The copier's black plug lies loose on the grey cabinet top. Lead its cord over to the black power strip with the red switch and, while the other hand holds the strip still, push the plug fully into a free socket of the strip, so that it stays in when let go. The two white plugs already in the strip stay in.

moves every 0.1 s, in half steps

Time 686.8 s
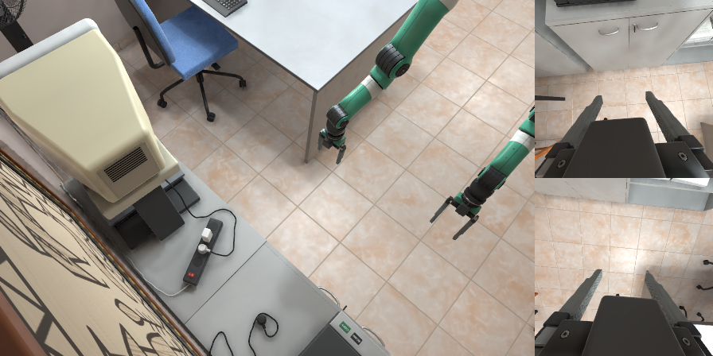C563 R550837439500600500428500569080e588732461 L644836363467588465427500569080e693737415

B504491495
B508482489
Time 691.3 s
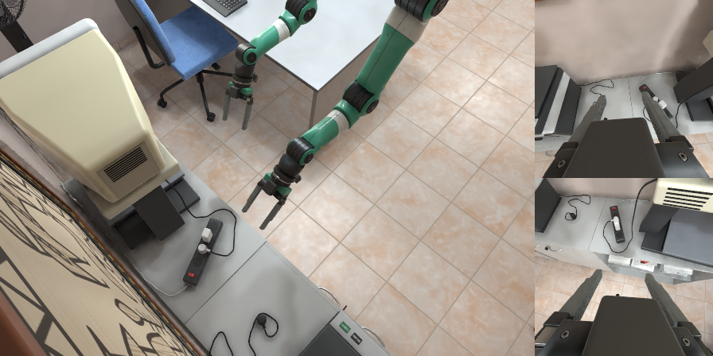C563 R461803452478581446419516557080e519733520 L481781351446564445430503572066e559730424

R444380403477490520500 L488408416491486509500
R449378405477490520500 L492406417491488509497
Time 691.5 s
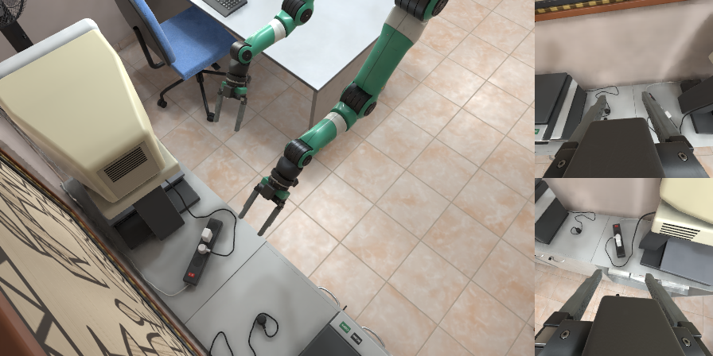C563 R454789441474575439416514552080e516731516 L479770341447560440426502567066e556728420

R453374406477492520500 L496404418489488509500
R458370410477492520500 L501402420489488509500
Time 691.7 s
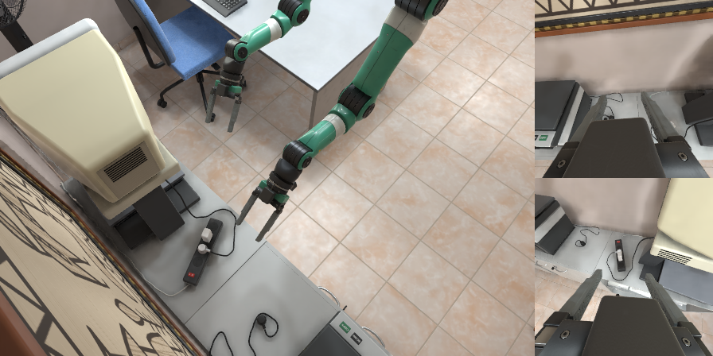C563 R450778432471568433414512549080e513728513 L479762334448557436424502565063e554725416

R463366414477492520500 L507402422489486507500
R471362416477492520500 L509400423491486508497
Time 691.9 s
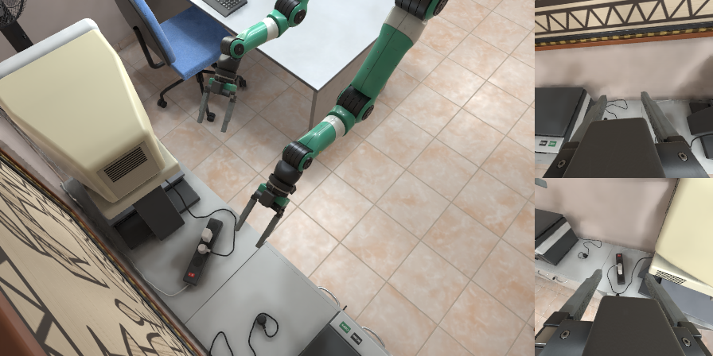C563 R446765424469561427412510546080e510726510 L479753327449553432421502561063e552723413

R476358420477492520500 L513400424491486508500
R481356424477492520500 L516398427491488509500
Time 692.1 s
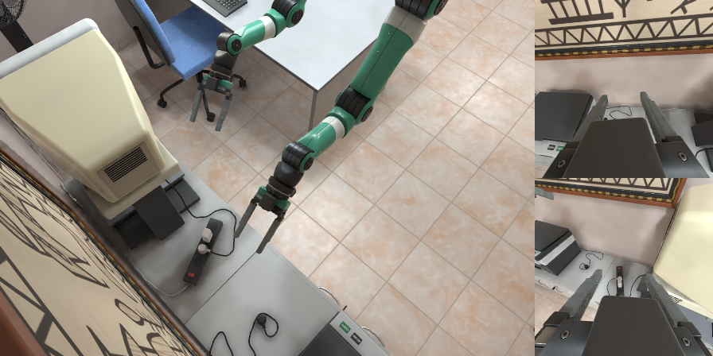C563 R444752416467554422410508543080e508723506 L480743319451550429418502558060e550719409

R486352428477490520500 L521398431489488509500
R491352432477490518500 L522396434489486509500
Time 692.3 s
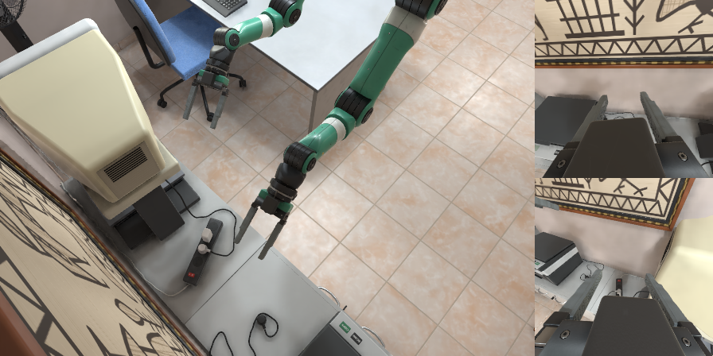C563 R442739410467546418408505540080e506720502 L482734313452546425416501555060e550716405

R496350435477492518500 L526396435489486507500
R501358441477492518500 L526402441491486508497
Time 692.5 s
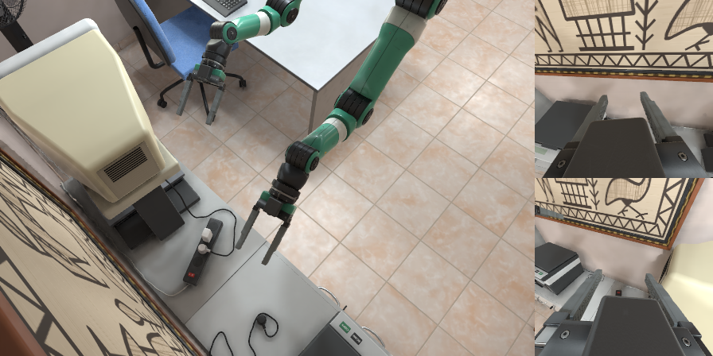C563 R441729405467540415407503538080e503716499 L484727308454543423414501552060e549713402

R503402461484494511500 L522432459
R501454484 L510470482497496503500
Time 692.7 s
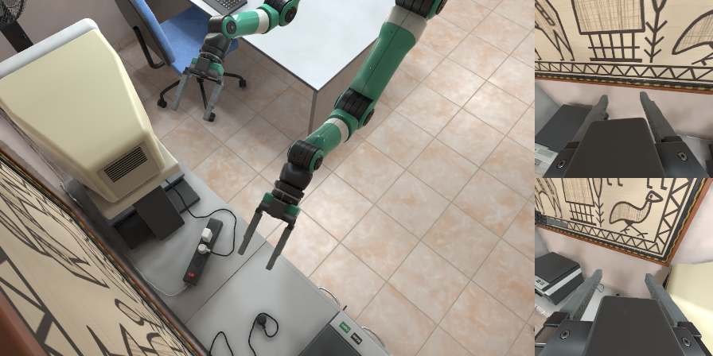C563 R442714399467531411406500535080e502713496 L486716302456540419412500548057e548709399

R501490498
L500500500
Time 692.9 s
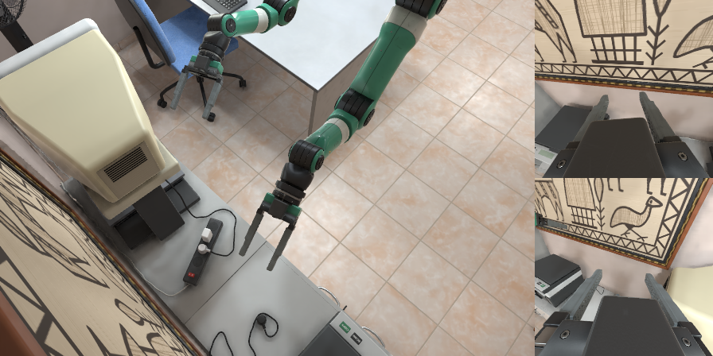C563 R442712399467531411406500535080e502712496 L487716302456539419412500547057e548709399

hold
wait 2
R500502500 L500502500
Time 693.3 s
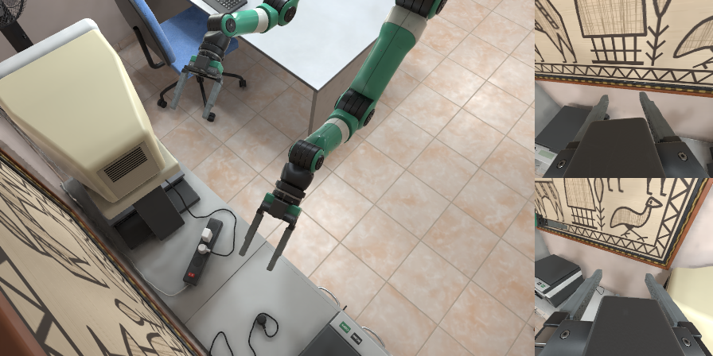C563 R442712399467530411406500535080e502712496 L487716302456539419412500547057e548709399

R500506500 L500506500
R500514500e500514500 L500514500e500514500
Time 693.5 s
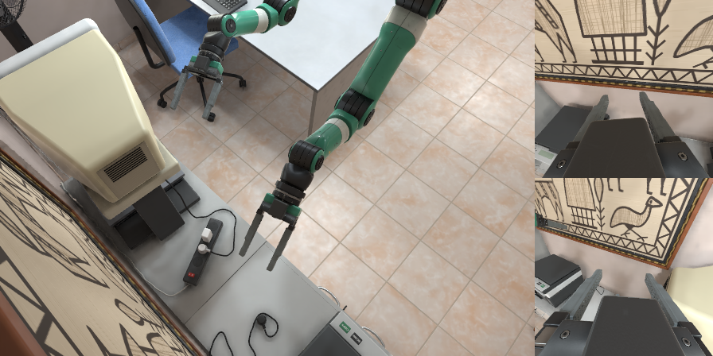C563 R442713399467530411406500535080e502712496 L487716302456539419412500547057e548709399

R500522500e500524500 L500522500e500522500
R500530500e500534500 L500530500e498532499
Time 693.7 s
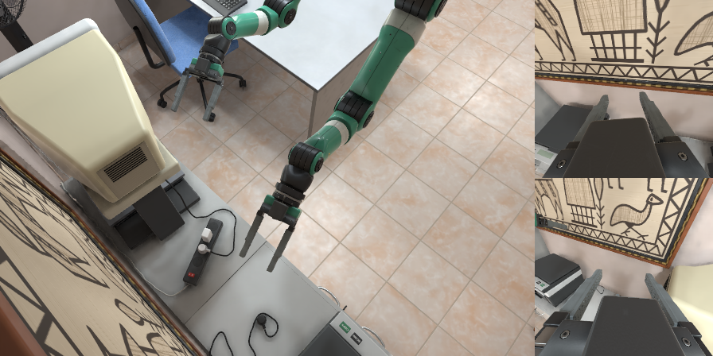C563 R442716399467531411406500535080e502714496 L487719302456539419412500547057e548711399

R500534500e500536500 L500534500e500536500
R500542500e500542500 L500542500e500542500
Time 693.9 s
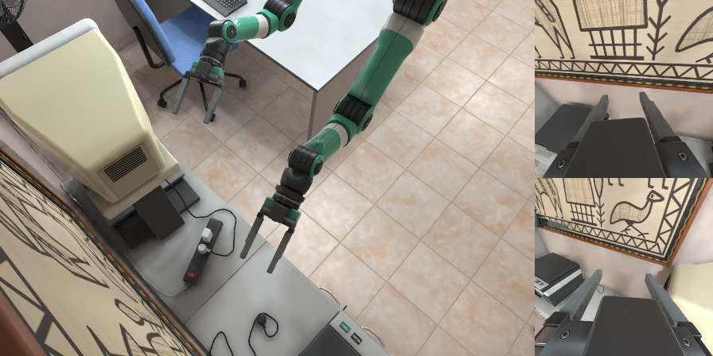C563 R442718399467530411406500535080e502718496 L487721302456539419412500547057e548715399

R500550500e502548501 L500550500e500546500
R500556500e502552501 L500556500e501550503
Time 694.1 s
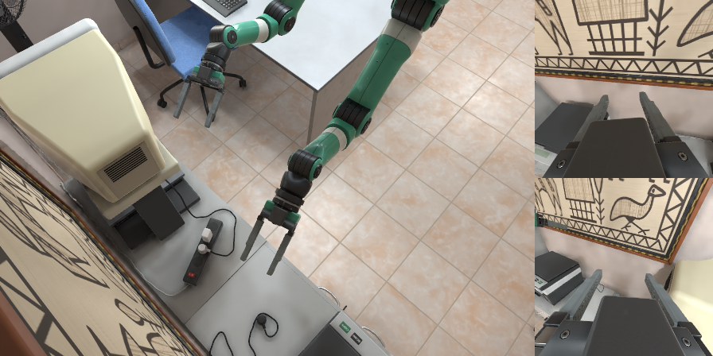C563 R442724399467530411406500535080e502722496 L487727302456539419412500547057e548719399

R500560500e501552503 L500560500e501552503
R500554500e502550501 L500554500e501550503
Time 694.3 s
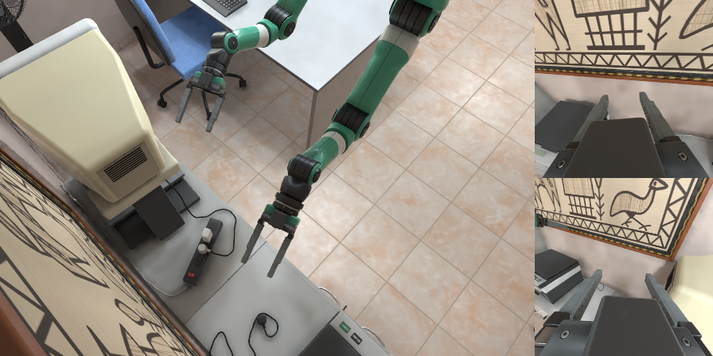C563 R442729399467530411406500535080e502727496 L487732302456539419412500547057e548724399

R500550500e502550501 L500550500e500548500
R500548500e500548500 L500548500e500548500
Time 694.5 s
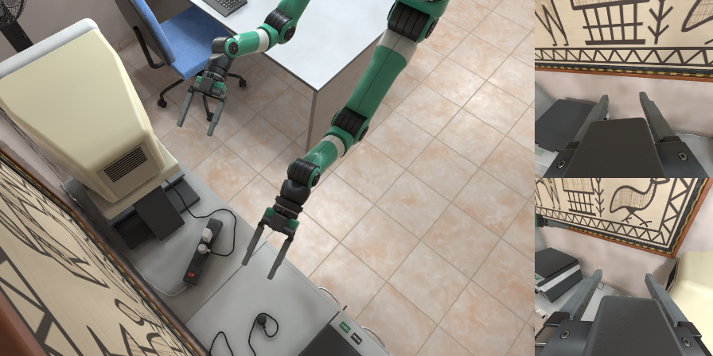C563 R442734399467530411406500535080e502731496 L487737302456539419412500547057e548728399

R500548500e500548500 L500548500e500548500
R500548500e500548500 L500548500e500548500
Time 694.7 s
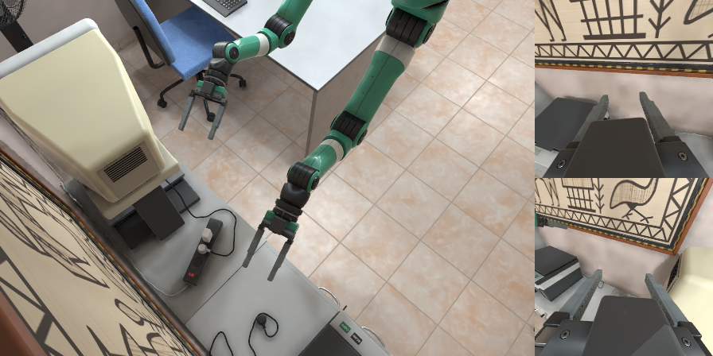C563 R442738399467530411406500535080e502736496 L487741302456539419412500547057e548733399

R500546500e500548500 L500546500e500548500
R500548500e500548500 L500548500e500548500
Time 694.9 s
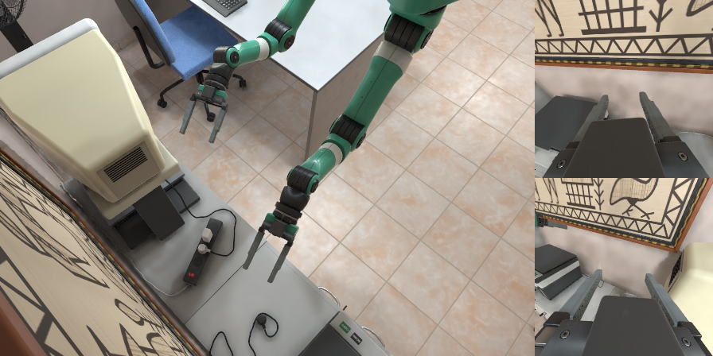C563 R442743399467530411406500535080e502740496 L487746302456539419412500547057e548737399

R500546500e500548500 L500546500e500548500
R500548500e500550500 L500550500e500548500
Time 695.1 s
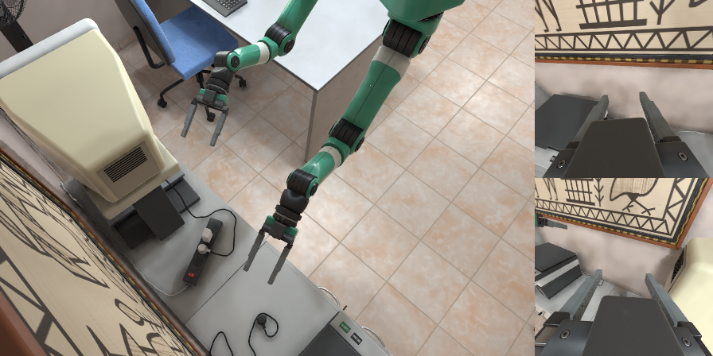C563 R442747399467530411406500535080e502745496 L487750302456539419412500547057e548741399

R500548500e500550500 L500548500e500548500
R500548500e500548500 L500548500e500548500
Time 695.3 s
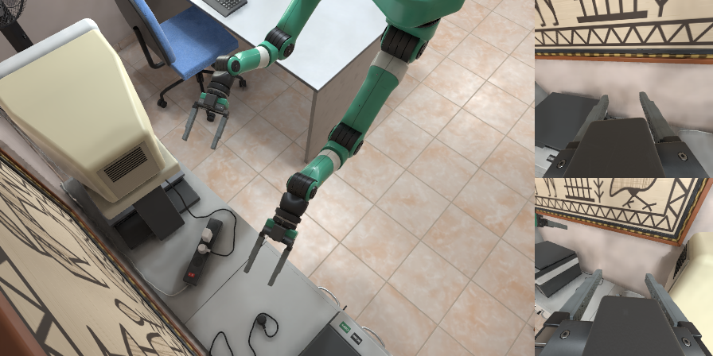C563 R442752399467530411406500535080e502749496 L487755302456539419412500547057e548746399

R500546500e500548500 L500546500e500548500
R500548500e500550500 L500548500e500548500
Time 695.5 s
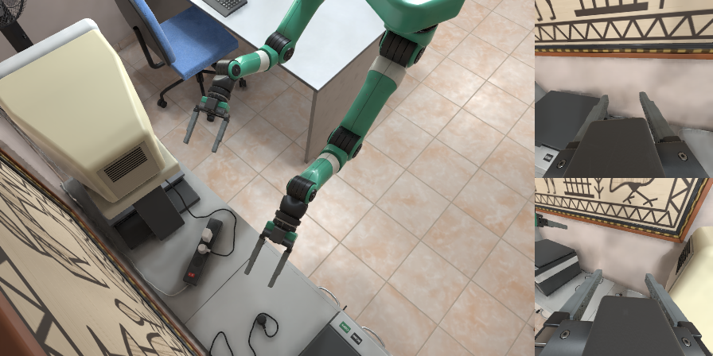C563 R442756399467530411406500535080e502754496 L487759302456539419412500547057e548750399

R500548500e500550500 L500548500e500550500
R500552500e500550500 L500552500e500550500
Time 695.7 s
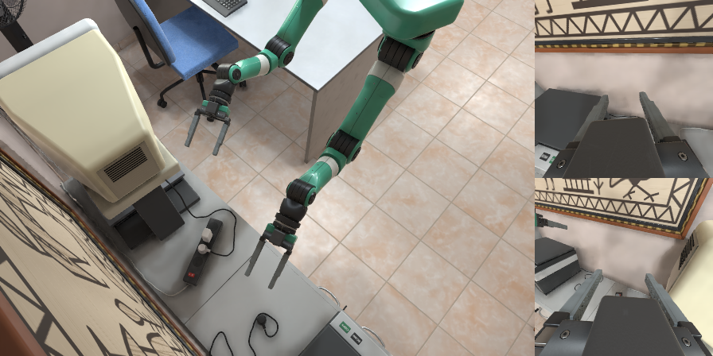C563 R442761399467530411406500535080e502758496 L487764302456539419412500547057e548755399

R500550500e500550500 L500550500e500550500
R500550500e500550500 L500550500e500550500
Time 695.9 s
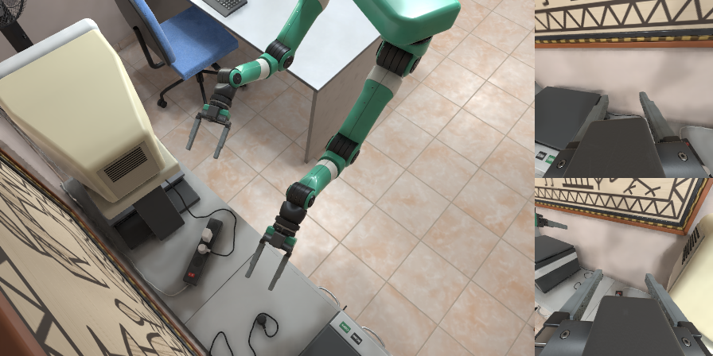C563 R442765399467530411406500535080e502763496 L487768302456539419412500547057e548760399

R500550500e500550500 L500550500e500550500
R500550500e500550500 L500548500e500550500
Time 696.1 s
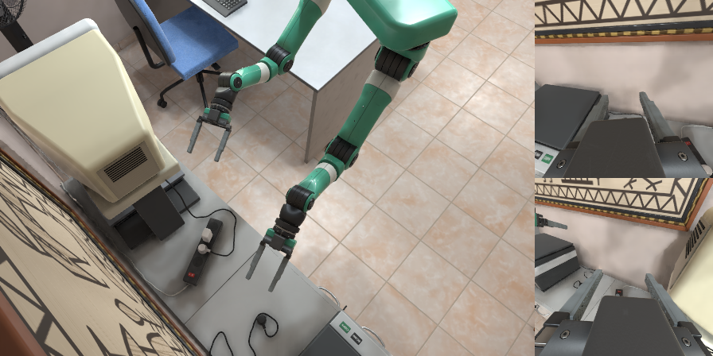C563 R442769399467530411406500535080e502767496 L487772302456539419412500547057e548764399

R500552500e500550500 L500552500e500550500
R500550500e500550500 L500550500e500550500
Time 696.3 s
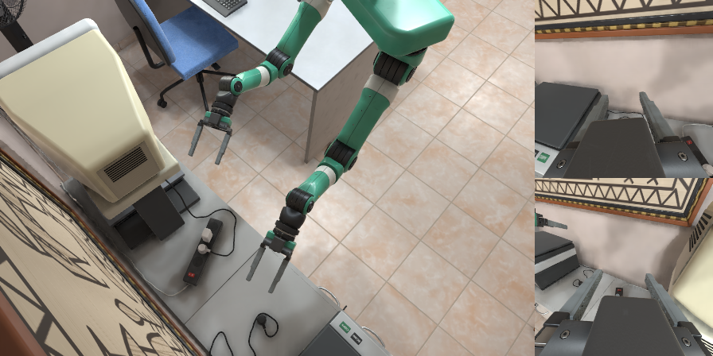C563 R442775399467530411406500535080e502772496 L487778302456539419412500547057e548769399

R500550500e500550500 L500550500e500550500
R500546500e500550500 L500546500e500550500
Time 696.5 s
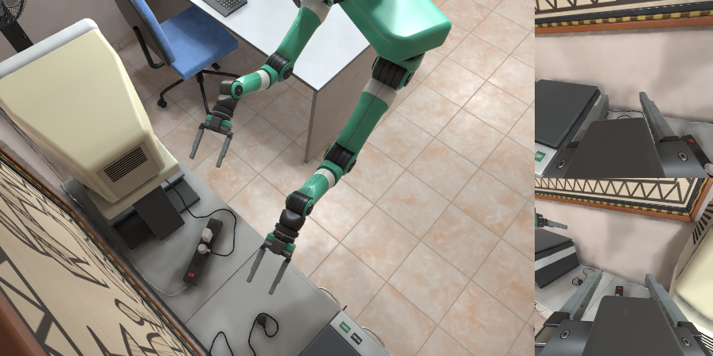C563 R442779399467530411406500535080e502777496 L487782302456539419412500547057e548774399

R500548500e500550500 L500548500e500550500
R500548500e500550500 L500550500e500550500
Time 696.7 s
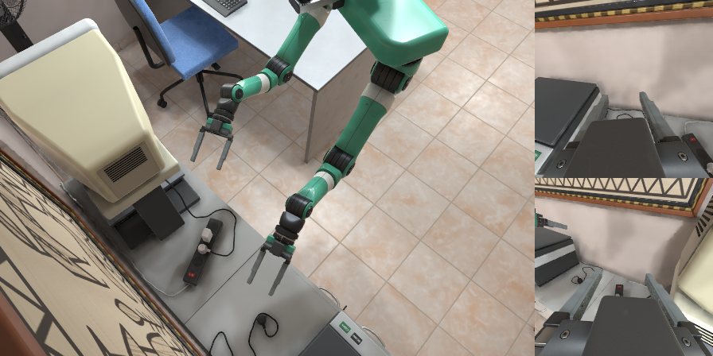C563 R442784399467530411406500535080e502781496 L487787302456539419412500547057e548778399

R500552500e500550500 L500554500e500550500
R500552500e500550500 L500552500e500550500
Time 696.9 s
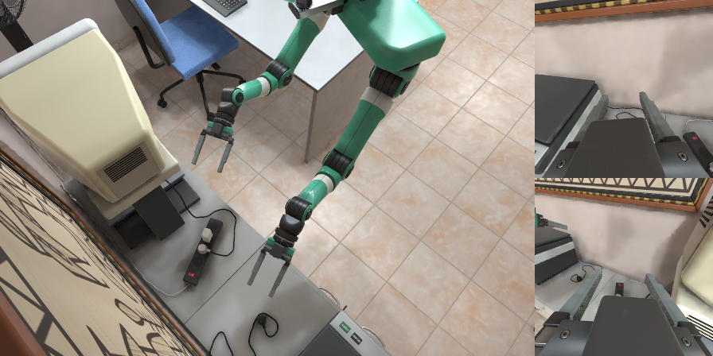C563 R442788399467530411406500535080e502786496 L487792302456539419412500547057e548783399

R500552500e500550500 L500550500e500550500
R500548500e500550500 L500546500e500550500
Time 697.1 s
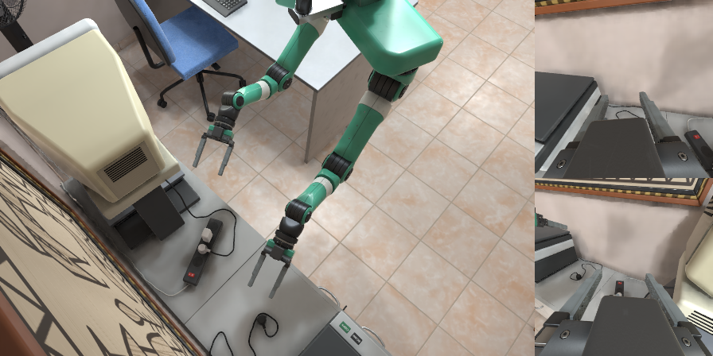C563 R442793399467530411406500535080e502791496 L487796302456539419412500547057e548787399

R500550500e500550500 L500548500e500550500
R500550500e500550500 L500550500e500550500
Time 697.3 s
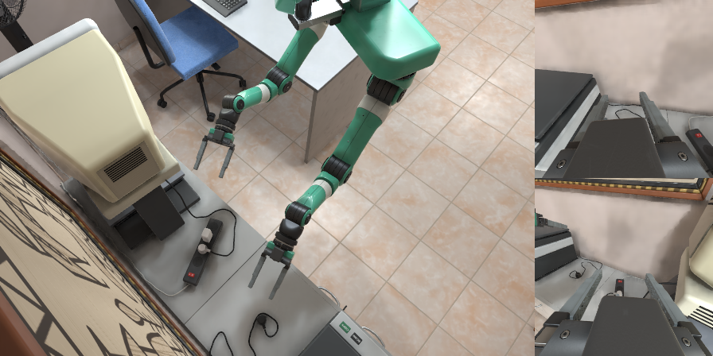C563 R442798399467530411406500535080e502795496 L487801302456539419412500547057e548792399

R500550500e500550500 L500550500e500550500
R500550500e500550500 L500552500e500550500
